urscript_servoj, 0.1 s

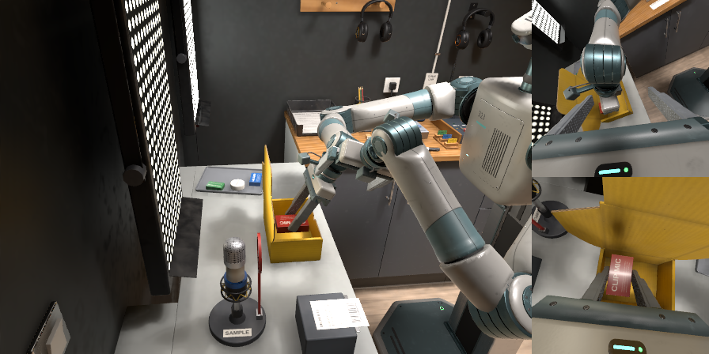R joints 77 7 -76 93 -131 100 77, 689 49 109, 46 -5 -88, -1 -100 5, 51. L joints 67 40 -38 112 -80 88 -39, 574 114 281, 9 -69 -72, -95 17 -27, 128. Torso joints 747. Base. Camera 853 892 754, -9 -86 -51, -100 10 1
servoj([1.3492, 0.1296, -1.3335, 1.6222, -2.2838, 1.7479, 1.3386]) # right
rq_move(153) # right
servoj([1.1757, 0.7060, -0.6587, 1.9495, -1.3986, 1.5398, -0.6890]) # left
rq_move(0) # left
set_torso([0.747])
set_base([0.000, 0.000, 0.0000])

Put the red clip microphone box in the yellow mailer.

servoj([1.3400, 0.1435, -1.3251, 1.6266, -2.2795, 1.7329, 1.3346]) # right
rq_move(158) # right
servoj([1.2900, 0.7056, -0.7282, 1.8919, -1.5045, 1.6389, -0.6582]) # left
rq_move(66) # left
set_base([0.000, 0.000, 0.0002])
